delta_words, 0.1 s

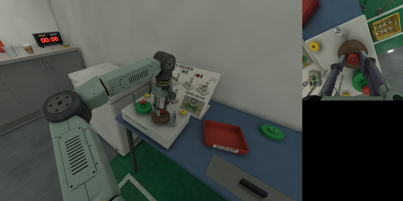R 52 404 471, 1 100 -1, -88 0 -48, 40. Base. Camera 514, 0 59 80, 100 0 0

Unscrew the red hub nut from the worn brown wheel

R down 1 cw 31 open 1 B500500500
